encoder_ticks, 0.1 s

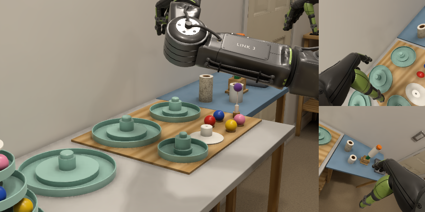R joints 95 63 -57 106 -102 97 -142, 477 -317 294, 0 0 -100, 100 0 0, 96, tips 15 -12 123, 21 106 124, 4 106 125, -13 107 122, -28 104 102. L joints 103 44 -66 93 73 -98 44, 536 220 326, 0 0 -100, -100 0 0, 96, tips 15 12 123, 23 -106 124, 6 -106 125, -10 -40 67, -22 -39 62. Torso joints 318. Base. Camera -483 1141 543, 73 -62 -30, -65 -76 1
3127,2767,1396,3252,882,3151,430,96,15,-12,123,21,106,124,4,106,125,-13,107,122,-28,104,102,3225,2543,1302,3102,2883,931,2552,96,15,12,123,23,-106,124,6,-106,125,-10,-40,67,-22,-39,62,318,0,0,2048

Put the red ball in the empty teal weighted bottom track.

3127,2767,1396,3252,882,3151,430,96,15,-12,123,21,106,124,4,106,125,-13,107,122,-28,104,102,3212,2544,1299,3119,2876,938,2568,81,15,0,124,24,-91,125,6,-94,125,-10,-40,66,-21,-39,60,318,0,0,2048
